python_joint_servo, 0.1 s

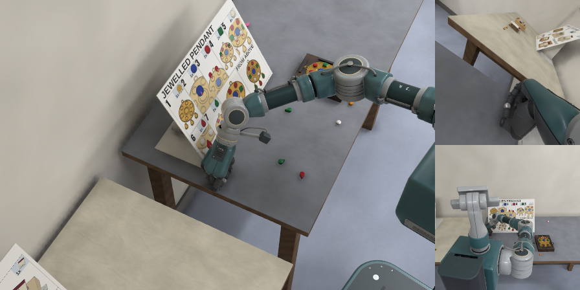R joints 79 4 -94 55 114 -56 -58, 572 170 -4, 0 -1 -100, -16 99 -1, 2, tips 18 34 105, 19 58 107, 6 44 71, -9 41 63, -21 39 57. Torso joints 623. Base. Camera -24 870 1471, 38 -44 -81, -78 -62 -3
arm.servo_j([1.373, 0.064, -1.647, 0.966, 1.996, -0.985, -1.019])
arm.gripper.move(0.002)
arm.move_thumb(0.018, 0.034, 0.105)
arm.move_index(0.019, 0.058, 0.107)
arm.move_middle(0.006, 0.044, 0.071)
arm.move_ring(-0.009, 0.041, 0.063)
arm.move_little(-0.021, 0.039, 0.057)
torso.move(0.623)
base.move(0.000, 0.000, 0.000)

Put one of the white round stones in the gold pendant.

arm.servo_j([1.373, 0.062, -1.646, 0.963, 1.996, -0.986, -1.021])
arm.gripper.move(0.000)
arm.move_thumb(0.018, 0.036, 0.104)
arm.move_index(0.019, 0.053, 0.106)
arm.move_middle(0.006, 0.044, 0.068)
arm.move_ring(-0.010, 0.041, 0.061)
arm.move_little(-0.020, 0.040, 0.054)
